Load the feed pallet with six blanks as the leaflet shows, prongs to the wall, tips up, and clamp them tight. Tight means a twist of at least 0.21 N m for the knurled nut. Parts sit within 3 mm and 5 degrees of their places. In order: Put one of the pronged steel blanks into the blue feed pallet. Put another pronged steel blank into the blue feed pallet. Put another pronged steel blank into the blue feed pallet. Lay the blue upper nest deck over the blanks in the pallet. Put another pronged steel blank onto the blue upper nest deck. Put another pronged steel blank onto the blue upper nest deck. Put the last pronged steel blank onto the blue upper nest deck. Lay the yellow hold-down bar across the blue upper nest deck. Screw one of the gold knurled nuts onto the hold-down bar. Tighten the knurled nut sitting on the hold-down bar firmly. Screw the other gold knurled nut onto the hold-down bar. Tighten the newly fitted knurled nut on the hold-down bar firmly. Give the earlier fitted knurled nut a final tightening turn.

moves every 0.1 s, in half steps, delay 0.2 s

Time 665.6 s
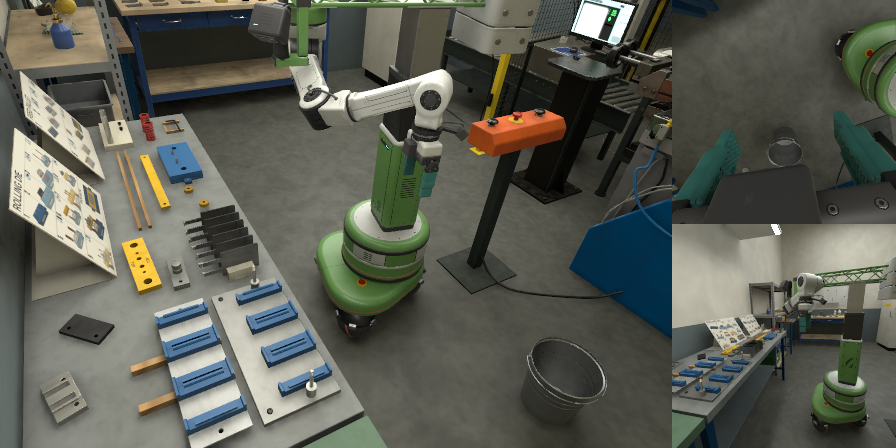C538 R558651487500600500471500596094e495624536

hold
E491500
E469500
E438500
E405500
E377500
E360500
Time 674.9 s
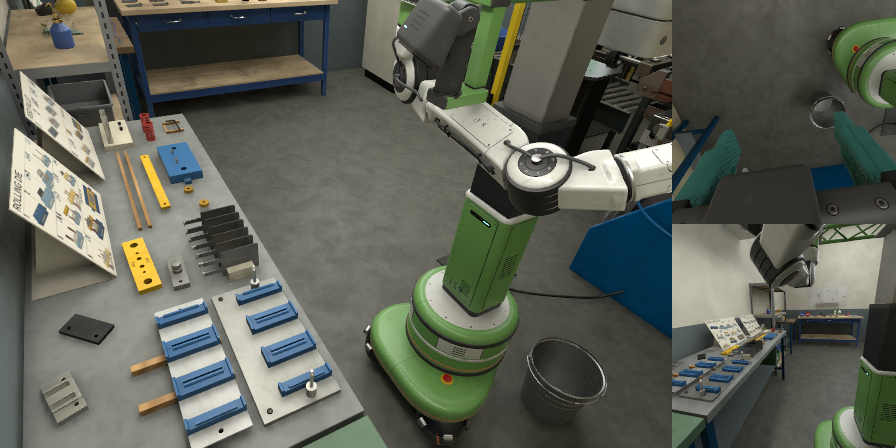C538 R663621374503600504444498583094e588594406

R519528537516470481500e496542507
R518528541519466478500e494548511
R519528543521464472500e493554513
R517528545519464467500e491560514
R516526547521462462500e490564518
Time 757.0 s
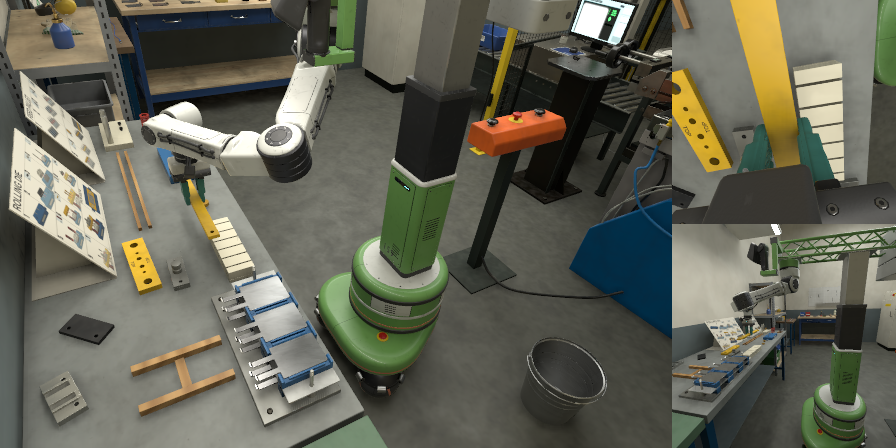C538 R415679494500600500587500549028e480612449

R582500397498500500500e621470500
R582500397e613470508
R582498397e605470515
R582498397e596472521
R582500397e587478525
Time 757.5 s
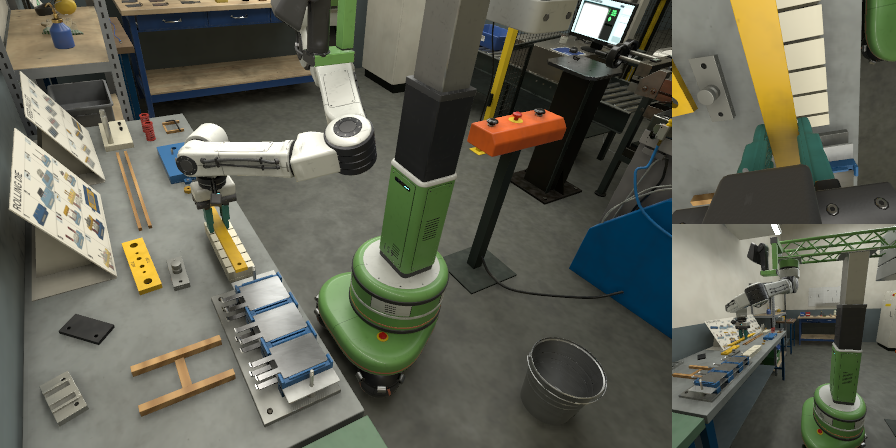C538 R437679467500600500587500549028e513605447

R582500397e576482527
R582500397e562478524
R582498397
R580498397
R580500397
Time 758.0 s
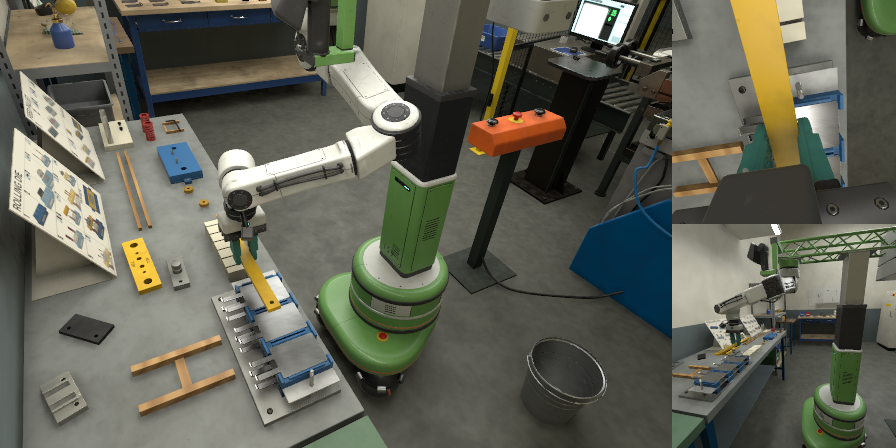C538 R459680439500600500587500549028e535599454

R579510403
R570520413e512506509
R545540442e501516504
R520552474
R503538495
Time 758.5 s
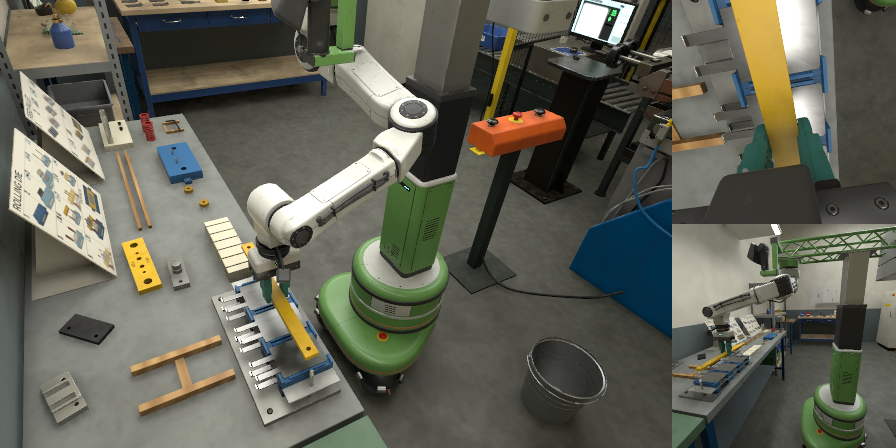C538 R479683414500600500587500549028e544599459

hold
R500498502
R500498502500502500500
hold
hold
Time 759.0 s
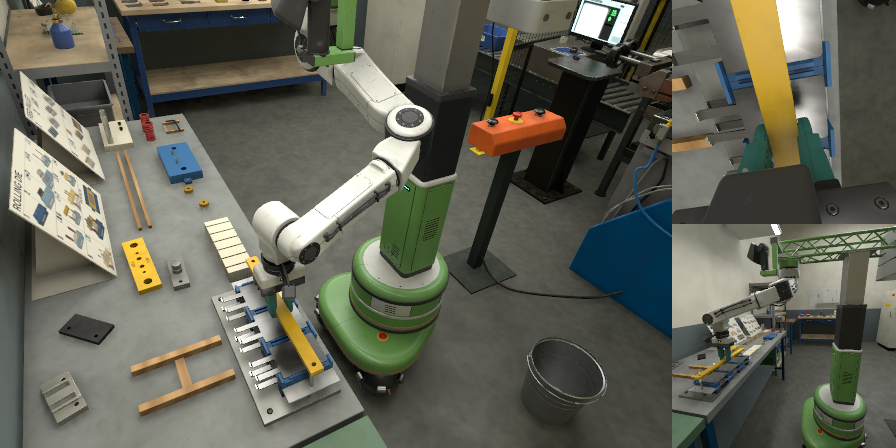C538 R480690413500600499587500549028e543603459

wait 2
R498500502
R498504500
R498506500
R500506500
R500508500
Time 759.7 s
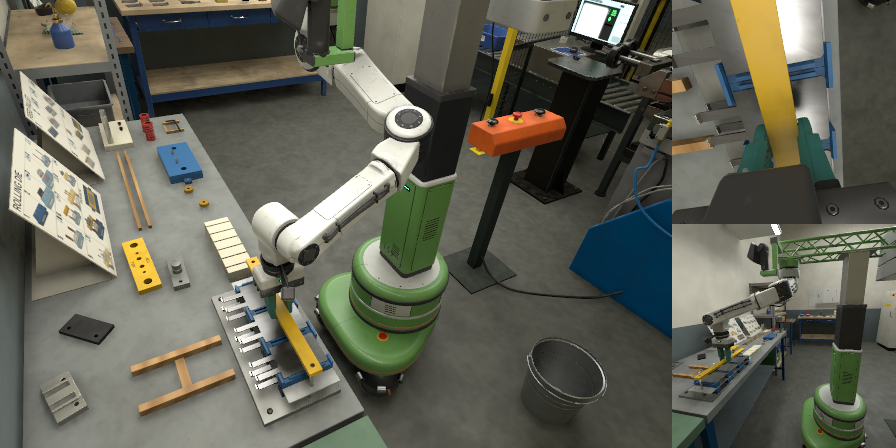C538 R480691413500600500587500549028e542603459

R500508500
R500508500
R500506500
R500508500
R500508502
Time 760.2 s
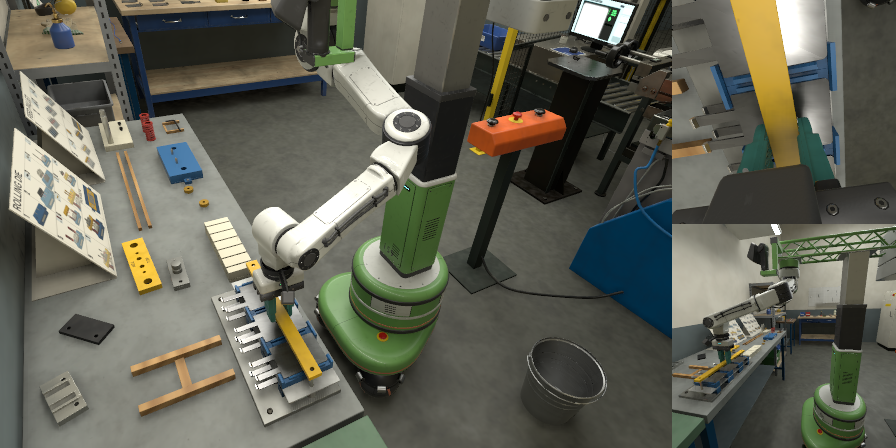C538 R480693412500600500587500549028e542605459

R502508502
R502508500
R500498500
hold
hold
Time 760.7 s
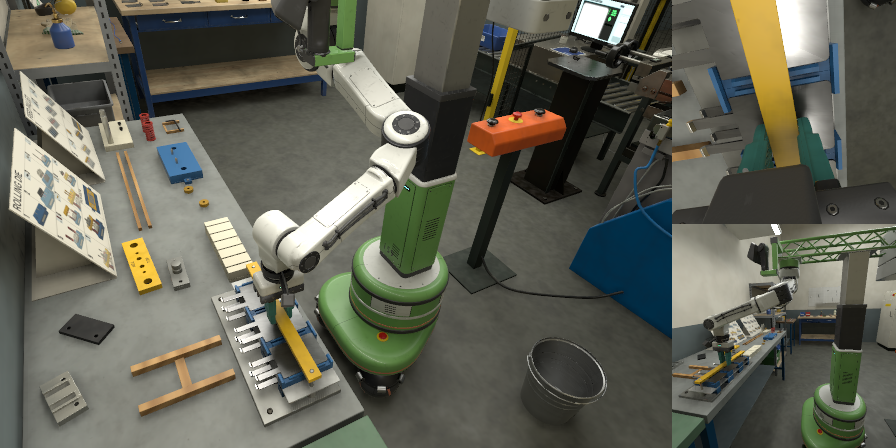C538 R479695413500600500587501549028e541606459

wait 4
R500500500
R502502498
hold
R502502500
R502498502
hold
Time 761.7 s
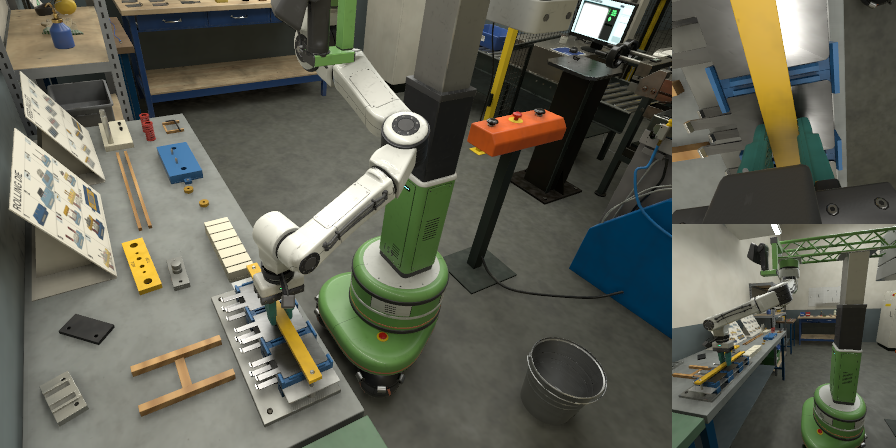C538 R480696412500600500587500549028e541607459

R501496504
R499496504
hold
R498498502500498498500
R496498501
R496496499
R498496500
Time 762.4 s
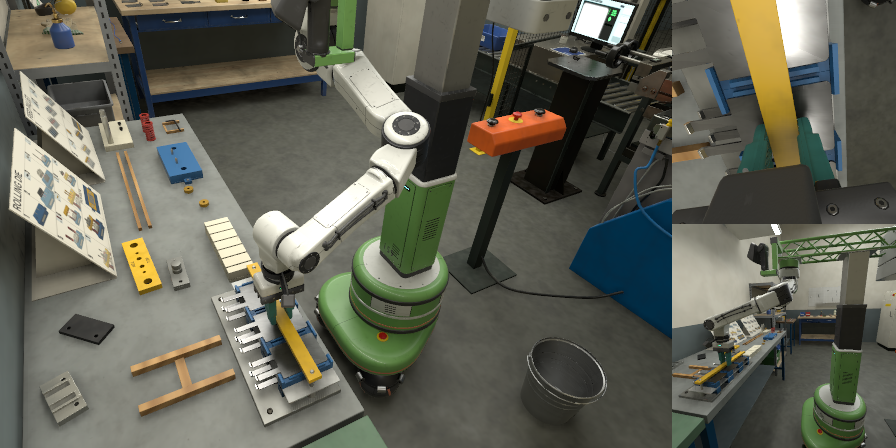C538 R480696413500600499587500549028e541607459

R500496500500500502500
hold
hold
hold
hold
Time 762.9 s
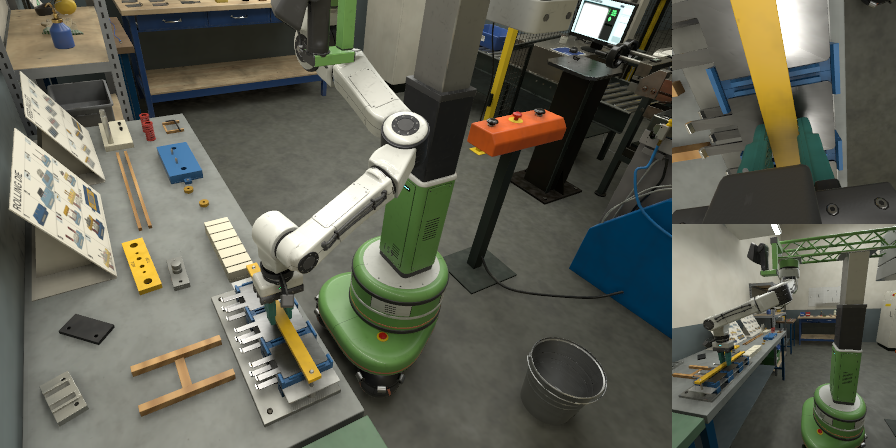C538 R479695413500600499587500549028e541607459

R502500502
R502504502
R500506500
R500508500
R500506500
hold
R500498500500500500500
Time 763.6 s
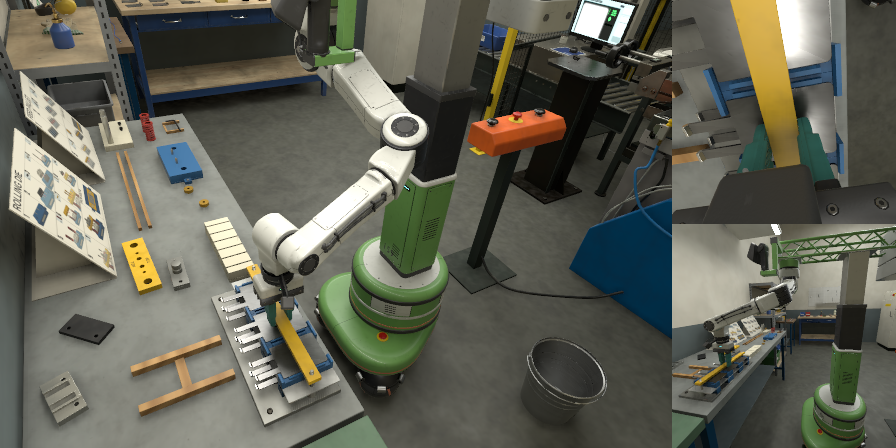C538 R479697413500600499587500549028e541608459

hold
hold
R500500500500500500510
hold
hold
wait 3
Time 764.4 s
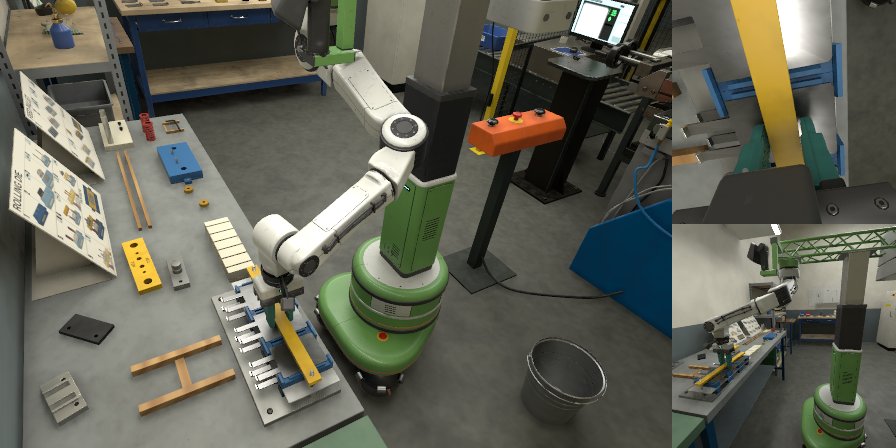C538 R480697412500600500587500549037e541608459

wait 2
R500468502500474500500
R497434503500448500500
R490408518500436500500e519452498
R476408542500436500500e517448498
R458436571500436500500
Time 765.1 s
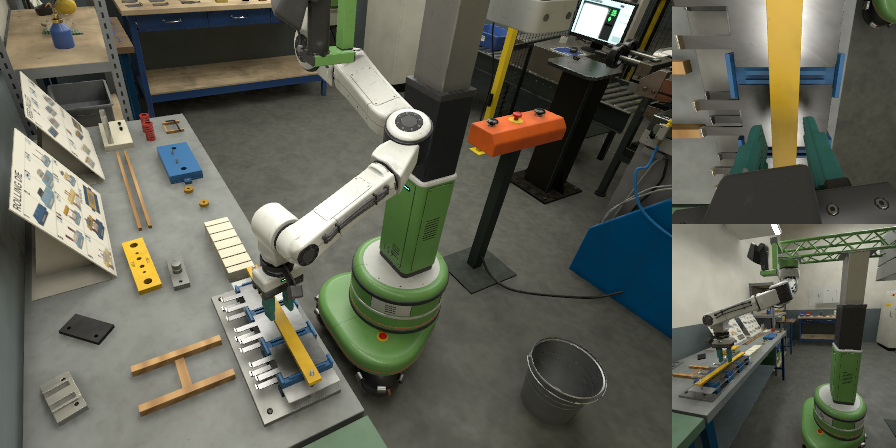C538 R479688413500600500573500568038e542605459

R444474596502436500500
R435496609502436500500
R435498611502436500500e477520491
R435500611500436500500e466524486
R435500611500436498500e459530483
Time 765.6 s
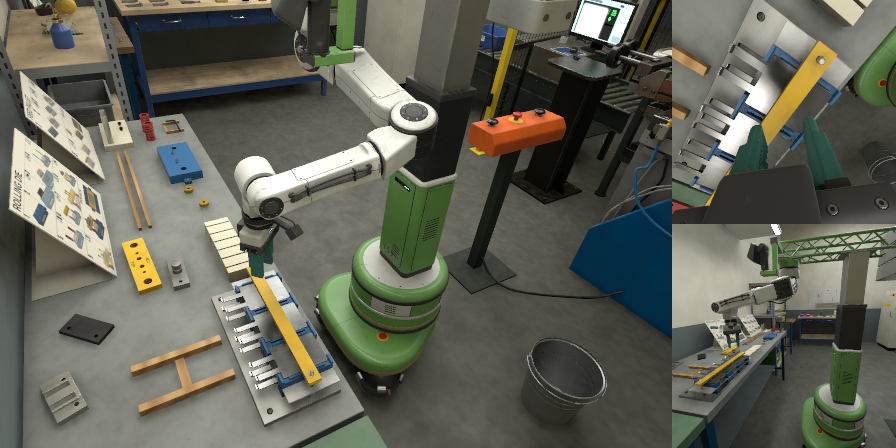C538 R466678435500600499523501597038e544601459

R435500611502436500500e448542485
R435500609502434500500e442548485
R435500609502434500500
R435500609500436500500
R437500609500436500500
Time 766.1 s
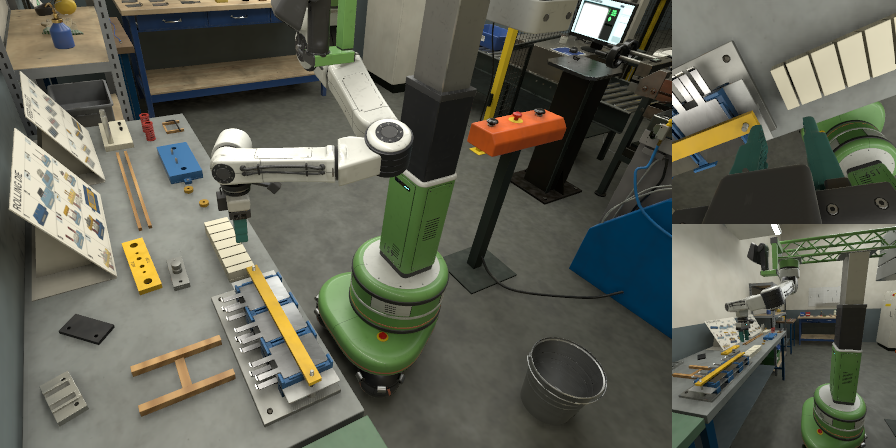C538 R449678464500600500465500594038e532610455

R435500611500436500500
R435500611502434500500e390556505
R435500611502434500500e380530498
R437500609500436500500e369510498
R437500609500436500500e362500504
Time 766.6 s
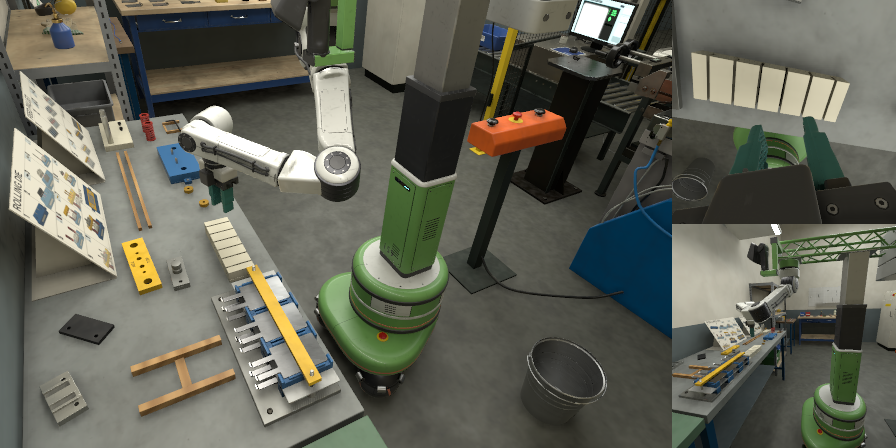C538 R431678493500600500419500558038e507626455

R437500609500436500500e358494514
R435502609500434500500e365512536
R436514607502434502500e386540561
R441532602502436502500e412558575
R451560585500436500500
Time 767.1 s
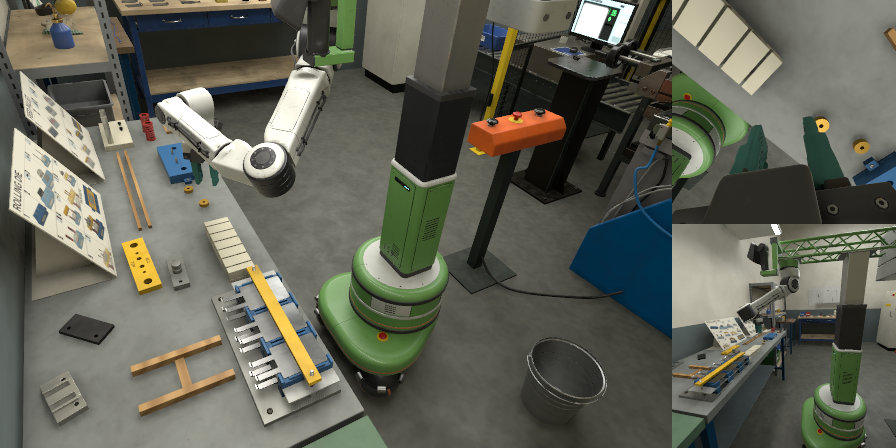C538 R414678522501600500400501504038e470628458

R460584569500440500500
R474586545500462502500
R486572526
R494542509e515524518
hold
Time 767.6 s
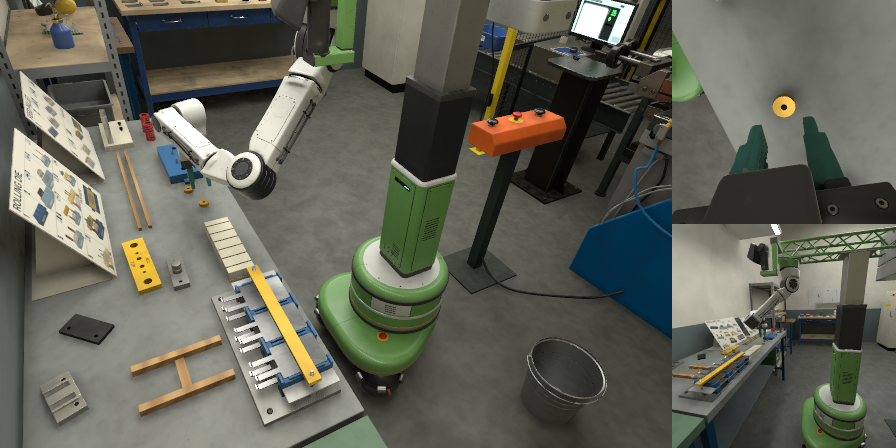C538 R403696540501600500409501459038e457644477

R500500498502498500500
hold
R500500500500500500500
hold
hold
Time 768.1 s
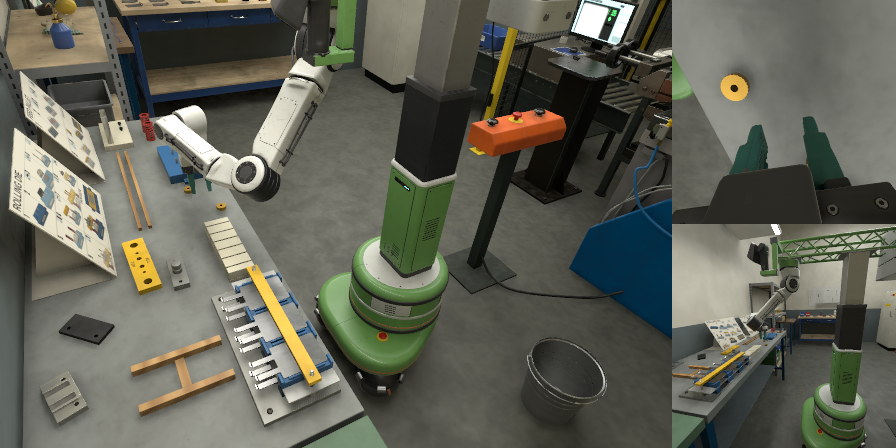C538 R403700541500600501409501458038e459647479

R533498489
R566496480
R581496475500500502500e567498464
R574496479
R548498488
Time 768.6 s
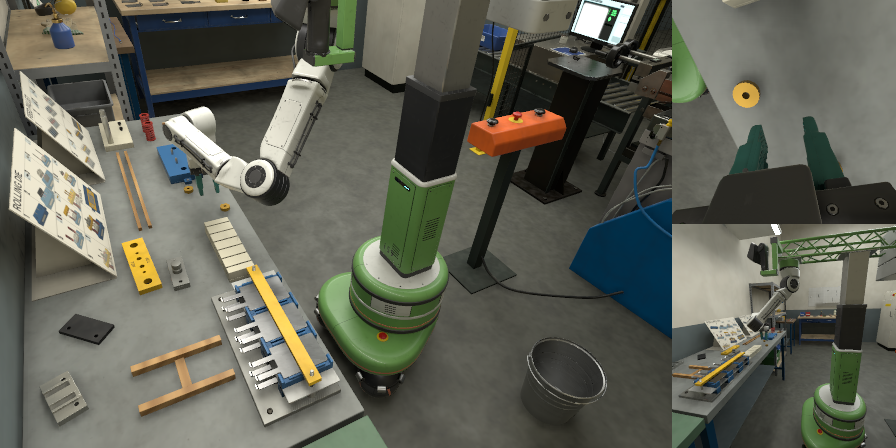C538 R412699538500600500409500459038e464648477

hold
R502500498
hold
R502502500
R504522499
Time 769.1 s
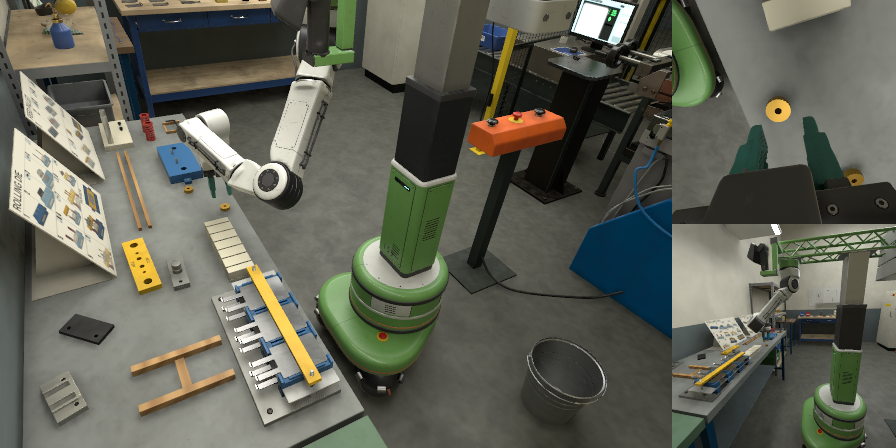C538 R420699536499600500409499459038e473647472

R509542498500502498500
R509548496
R506544499
R502536500
R500530500e503502503
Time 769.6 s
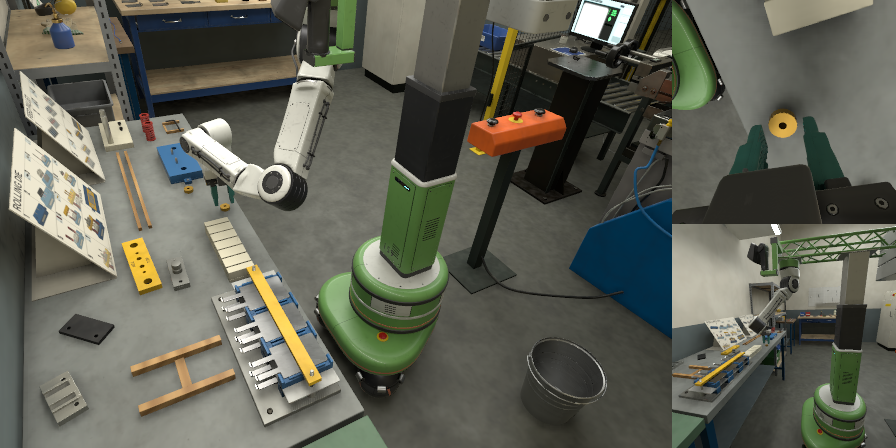C538 R421707535501600500409500460038e476649473

R500518500e500498498
hold
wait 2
R500498500500500500462
hold
hold
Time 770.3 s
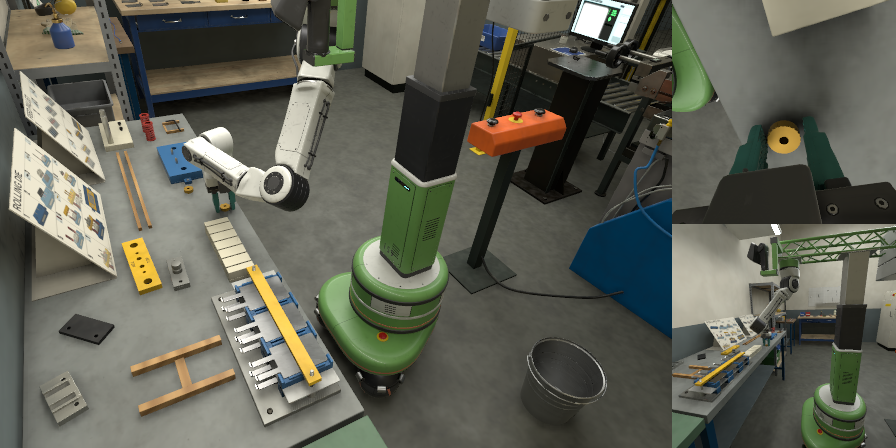C538 R422713535500600500409500460038e477649473

hold
hold
hold
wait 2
R500468500500496500500
R500432500500490500500
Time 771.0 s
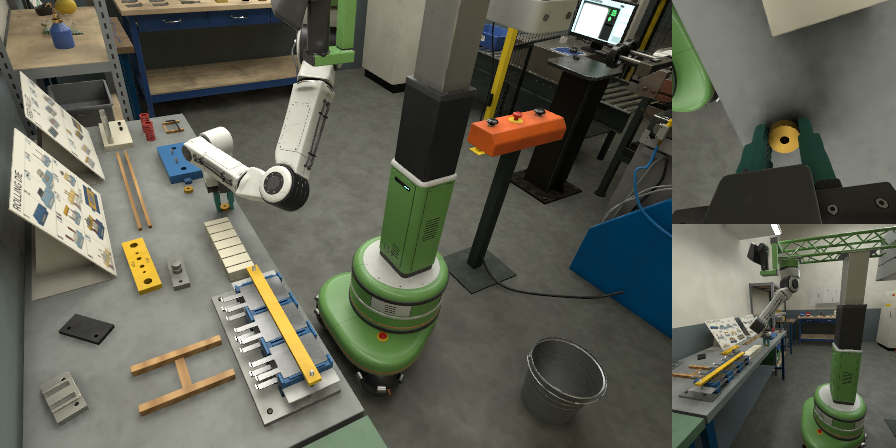C538 R422713535500600500408500460029e477649473

R502400500500490500500e484486490
R503384497500490500500e476482489
R509382475500490500500e488476479
R521396451500490500500e511468470
R534430421498490498500e555466453
